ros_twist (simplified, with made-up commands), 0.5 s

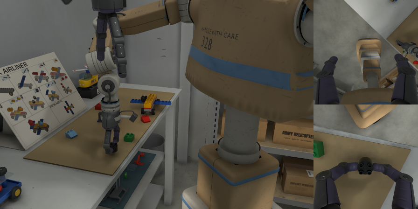R 337 -235 828, 1 0 -100, 56 83 1, 26, tips 0 -22 129, 0 20 130. L 408 46 1195, 0 0 -100, 0 -100 0, 126, tips 0 75 146, 0 -74 147. Base. Camera 564 601 1326, -39 -84 -36, -91 42 0

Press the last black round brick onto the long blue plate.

right_twist: {linear: {x: -0.185, y: -0.181, z: 0.062}, angular: {x: 0.02, y: 0.02, z: -0.02}}
right_gripper: {position: 0.011}
right_thumb: {thumb_x: 0.000, thumb_y: 0.000, thumb_z: 0.000}
right_index: {index_x: 0.000, index_y: 0.000, index_z: 0.000}
left_twist: {linear: {x: -0.001, y: -0.001, z: 0.000}, angular: {x: 0.00, y: 0.00, z: 0.00}}
left_gripper: {position: 0.126}
left_thumb: {thumb_x: 0.000, thumb_y: 0.000, thumb_z: 0.000}
left_index: {index_x: 0.000, index_y: 0.000, index_z: 0.000}
cmd_vel: {linear: {x: 0.000, y: 0.000}, angular: {z: 0.000}}
